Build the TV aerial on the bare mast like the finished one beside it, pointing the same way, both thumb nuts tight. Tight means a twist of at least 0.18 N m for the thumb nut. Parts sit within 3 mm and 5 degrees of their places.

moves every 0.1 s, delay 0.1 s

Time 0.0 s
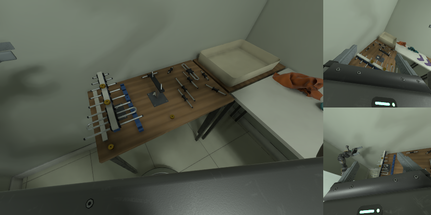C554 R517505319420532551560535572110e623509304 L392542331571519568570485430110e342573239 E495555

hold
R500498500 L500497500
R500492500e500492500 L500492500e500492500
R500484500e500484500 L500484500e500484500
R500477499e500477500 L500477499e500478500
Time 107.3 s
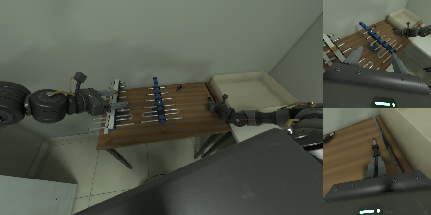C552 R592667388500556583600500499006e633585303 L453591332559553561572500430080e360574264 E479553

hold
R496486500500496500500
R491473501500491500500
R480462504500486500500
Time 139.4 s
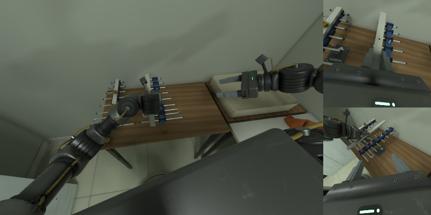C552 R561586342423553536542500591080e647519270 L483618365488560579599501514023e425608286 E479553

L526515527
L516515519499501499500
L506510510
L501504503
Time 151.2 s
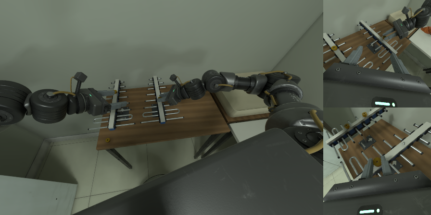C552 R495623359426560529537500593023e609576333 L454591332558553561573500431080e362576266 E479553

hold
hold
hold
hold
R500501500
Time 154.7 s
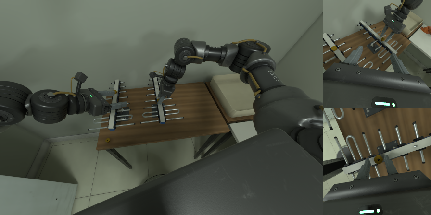C552 R495625358469595499497500600040e576554351 L454592332559553561573500431080e361577265 E479553

R502502501502489484500e456468502
R500502502502490485500e458472500
R500506502502492487500e462481498
R499506502502494491500e471489498
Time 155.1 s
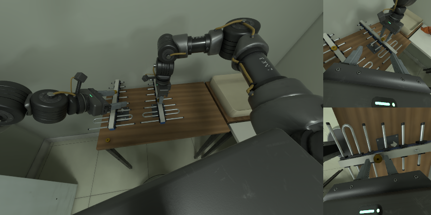C552 R496625359492600498482500598040e559540352 L454591332558553561573500431080e361576266 E479553

R499505501e485497499
Re494499500
R501501500500500500500
hold
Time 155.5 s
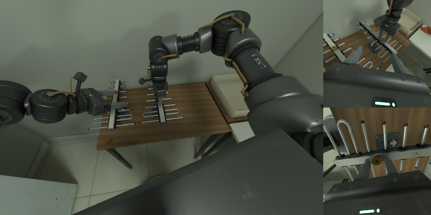C552 R495627359500600500477500597040e552537352 L454591332559553561573500431080e362576266 E480553

hold
R499500499
R499500499500500500479e497495499
R500500499e497494499
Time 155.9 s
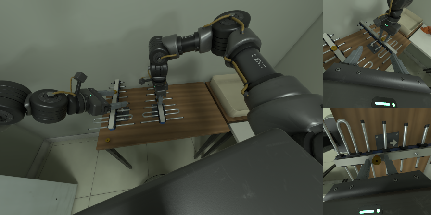C552 R495627359500600500477500597040e552537352 L454591332559553561573500431080e362576266 E479553

hold
hold
R500500500500504500500
R500500500500523500500e498495499
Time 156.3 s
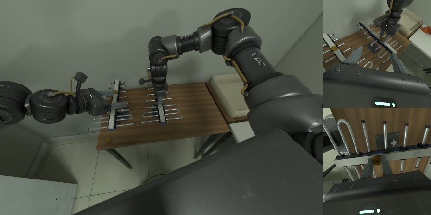C552 R495628359500600500477500597024e551536351 L454591332559553561573500431080e361577266 E479553

R500500500500544500500
R500500500500556500500e499495499
R500500500500559500500
R500500500500559500500e500500500
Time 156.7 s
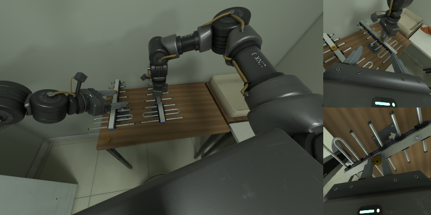C552 R495627359500600500527500596024e551535351 L454591332558553561573500431080e361576266 E479553

R500500500500559500500e500499500
R500500500500559500500
R500500500500559499500e500500500
R500500500500559500500e498497499
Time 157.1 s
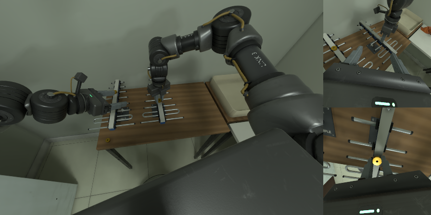C552 R495628359500600500589500545024e551535351 L454591332559553561573500431080e361577266 E479553

R500500500500560500500
R500500500500559500500e500500500
R500500500500559500500e500500500
R500500500500559500500e499500500
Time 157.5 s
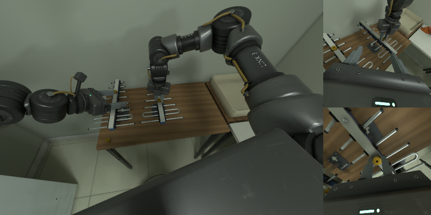C552 R495627359500600500593500464024e551535351 L454591332559553561573500431080e361576266 E479553

R500500500500560500500e500499500
R500499500500560500500
R500499500500559500500e500500500
R500499500500559500500e498496499
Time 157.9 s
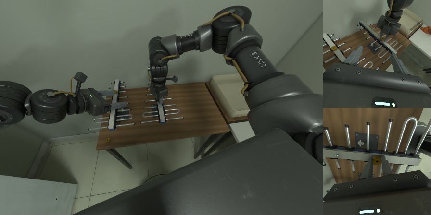C552 R495628359500600500536500407024e551535351 L454591332559553561573500431080e361577266 E479553

R500499500500559500500
R500499500500559500500e501500500
R500499500500559500500e500499500
R500499500500559500500
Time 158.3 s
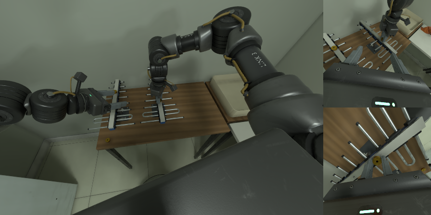C552 R495627359500600500456500410024e551535351 L454591332559553561573500431080e361576266 E479553

R500499500500557500500
R500499500500544500500e502506501
R500499500500528500500
R500499500500514500500
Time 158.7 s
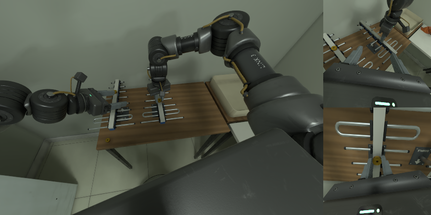C552 R495627359500600500407500464024e551537352 L454591332559553561573500431080e361576266 E479553

hold
hold
hold
R500499500500500500510
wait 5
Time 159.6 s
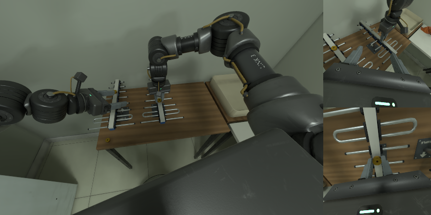C552 R495627359500600500403500476024e551538352 L454591332559553561573500431080e361576266 E479553

hold
hold
R501500499500488500500
R501500500500467500500
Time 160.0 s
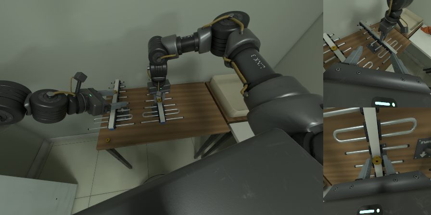C552 R495627359500600500403500476034e551537352 L454591332559553561573500431080e361576266 E479553

R500500500500450500500e497489498
R500500500500444500500
R500499500500443500500
R500500500500443500500
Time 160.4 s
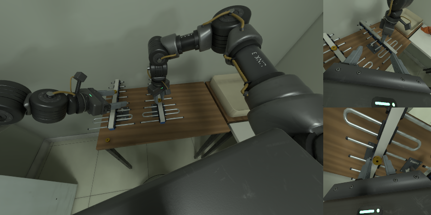C552 R495627359500600500433500426034e551534351 L454591332558553561573500431080e361576266 E479553

R500500500500443500500e496489498
R500500500500443500500
R500499500500444500500
R500500499500443500500e496489497
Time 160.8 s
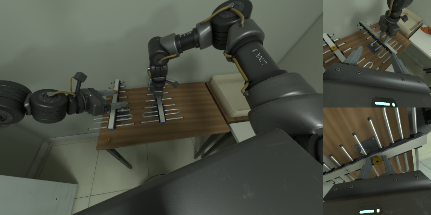C552 R495627359500600500506500400034e549530350 L454591332559553561573500431080e361576266 E479553

R500500499500443500500
R500500500500443500500
R500500500500444500500
R500499500500444500500
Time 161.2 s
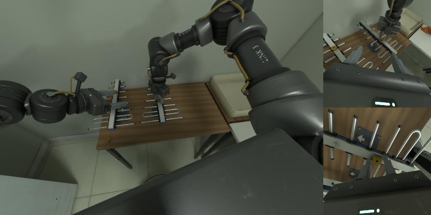C552 R495627359500600500575500434034e548526349 L454591332559553561573500431080e361576266 E479553

R500499500500443500500e499496499
R500500500500443500500e501503501
R500500500500443500500
R500500500500443500500e500500500
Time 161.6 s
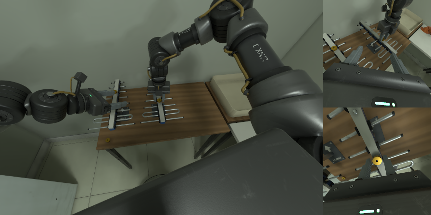C552 R495627359500600500600500508034e547525349 L454591332559553561573500431080e362576266 E479553

R500500500500443500500e501500500
R500500500500443500500
R500500500500444500500e500500500
R500500500500444500500
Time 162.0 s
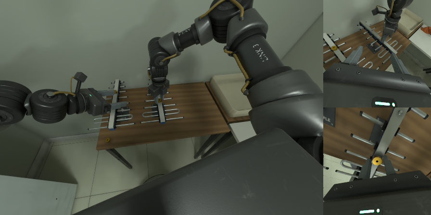C552 R495627359500600500564500577034e547524349 L454591332558553561573500431080e361576266 E479553

R501500500500443500500e500500500
R501499500500443500500e501500500
R500499500500443500500
R500500500500444500500e501502501
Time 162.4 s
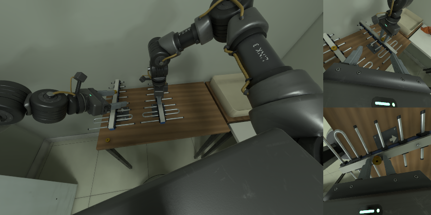C552 R495627359500600500490500600034e547524349 L454591332559553561573500431080e361576266 E479553

R500500500500443500500
R500500500500443500500
R500500500500443500500
R500500499500443500500
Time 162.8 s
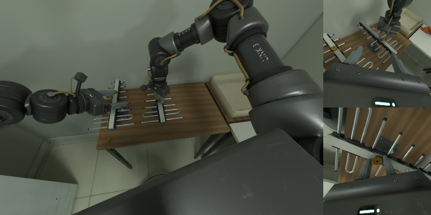C552 R495628359500600500422500563034e546524348 L454591332559553561573500431080e361577266 E479553

R500500499500451500500
R500500499500466500500
R500500500500481500500
hold
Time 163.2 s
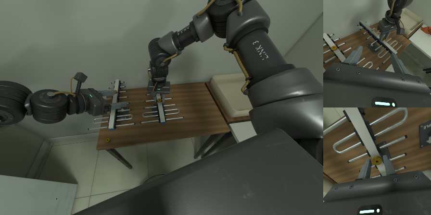C552 R495628359500600500400500501034e544520347 L454591332559553561573500431080e362577266 E479553

R500500500500498500500
hold
hold
R500500500500500500485
hold
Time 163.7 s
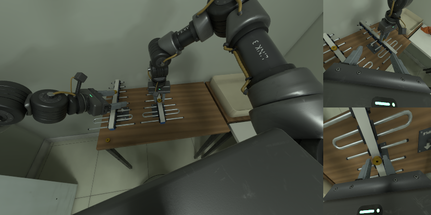C552 R495628359500600500400500494034e544520347 L454591332559553561573500431080e361577266 E479553

hold
hold
R500500500500504500500
R500500500500523500500
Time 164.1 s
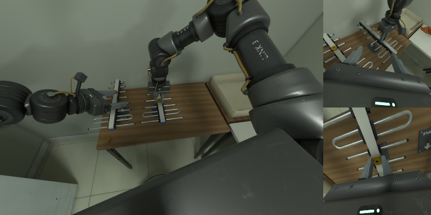C552 R495628359500600500400500494025e544520347 L454591332559553561573500431080e361577266 E479553

R500500500500544500500
R500500500500556500500
R500500500500556500500
R500500500500544500500
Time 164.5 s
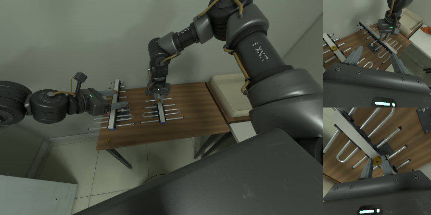C552 R495628359500600500410500543025e546523348 L454591332559553561573500431080e361577266 E479553

R500500500500530500500
R500500500500522500500e501501500
R500500500500520500500
R500499500500520500500
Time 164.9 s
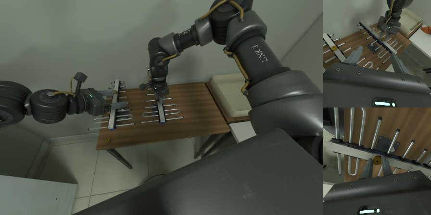C552 R495628359500600500441500581025e547526349 L454591332558553561573500431080e361576266 E479553

R500499500500522500500
R500499500500534500500
R500499500500549500500
R500499500500557500500
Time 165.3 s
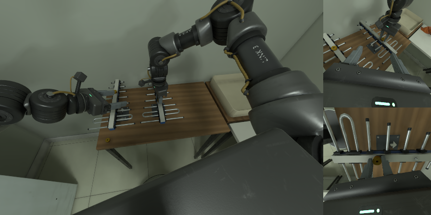C552 R495627359500600500473500596025e548527350 L454591332559553561573500431080e361576266 E479553

R500499500500559500500
R500499500500559500500e503508502
R500499500500560500500
R500499500500559500500
